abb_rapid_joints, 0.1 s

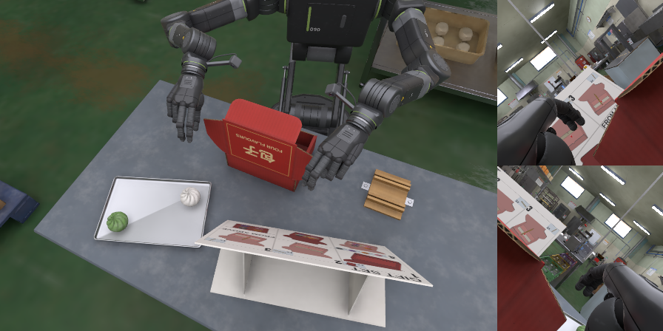R joints 94 57 -59 96 45 -59 39, 681 -330 197, 55 -4 -84, 84 2 54, 62, tips 15 8 124, 24 86 126, 6 85 125, -10 40 66, -21 39 59. L joints 98 11 -58 56 58 -46 8, 774 -7 199, 48 -26 -84, -70 47 -54, 62, tips 15 -9 125, 23 -85 126, 6 -86 125, -10 -40 66, -22 -39 60. Torso joints 170. Base. Camera 1151 -68 857, -50 -13 -85, -17 98 -5
T_ROB_R: MoveAbsJ [93.9,56.9,-59.1,96.0,44.9,-59.2,38.8], vmax, fine, tool0;
T_ROB_R: g_MoveTo 62.3;
T_ROB_R: Set_thumb [15.3,8.1,124.4];
T_ROB_R: Set_index [23.9,85.7,125.6];
T_ROB_R: Set_middle [6.1,85.2,125.5];
T_ROB_R: Set_ring [-9.8,40.0,65.8];
T_ROB_R: Set_little [-21.1,39.5,59.1];
T_ROB_L: MoveAbsJ [98.5,11.3,-57.7,56.5,58.0,-45.5,8.1], vmax, fine, tool0;
T_ROB_L: g_MoveTo 61.6;
T_ROB_L: Set_thumb [15.1,-8.9,124.8];
T_ROB_L: Set_index [23.4,-85.3,125.9];
T_ROB_L: Set_middle [6.1,-85.7,125.4];
T_ROB_L: Set_ring [-9.9,-40.0,66.1];
T_ROB_L: Set_little [-21.5,-38.8,59.5];
Set_torso [169.6];
Set_base [0.0,0.0,0.0];

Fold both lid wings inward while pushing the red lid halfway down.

T_ROB_R: MoveAbsJ [93.8,56.9,-59.2,95.9,44.8,-59.1,38.8], vmax, fine, tool0;
T_ROB_R: Set_thumb [15.2,8.1,124.3];
T_ROB_R: Set_index [23.8,85.6,125.6];
T_ROB_R: Set_middle [6.1,85.8,125.5];
T_ROB_R: Set_ring [-9.8,40.0,65.6];
T_ROB_R: Set_little [-20.8,39.5,59.1];
T_ROB_L: MoveAbsJ [98.7,11.2,-58.6,56.0,58.6,-45.0,8.1], vmax, fine, tool0;
T_ROB_L: g_MoveTo 62.2;
T_ROB_L: Set_thumb [15.1,-9.3,124.8];
T_ROB_L: Set_index [23.4,-85.1,125.9];
T_ROB_L: Set_middle [6.2,-86.0,125.4];
T_ROB_L: Set_ring [-10.0,-40.1,66.6];
T_ROB_L: Set_little [-21.1,-38.8,59.2];
